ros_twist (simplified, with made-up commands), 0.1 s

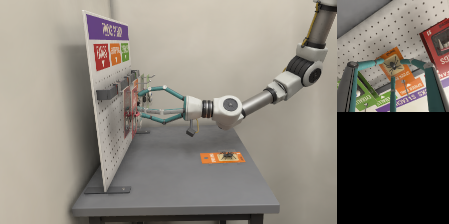R 648 -374 992, 93 -35 8, 11 49 86, 59, tips 0 -37 199, 27 16 199, -33 20 200. Base. Camera 808 487 1192, -28 -93 -25, -95 30 -5

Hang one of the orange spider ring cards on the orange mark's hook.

twist: {linear: {x: 0.000, y: 0.000, z: 0.000}, angular: {x: 0.00, y: 0.00, z: 0.00}}
gripper: {position: 0.044}
thumb: {thumb_x: 0.000, thumb_y: -0.066, thumb_z: 0.012}
index: {index_x: 0.017, index_y: 0.012, index_z: 0.004}
middle: {middle_x: -0.066, middle_y: 0.082, middle_z: 0.016}
cmd_vel: {linear: {x: 0.000, y: 0.000}, angular: {z: 0.00}}
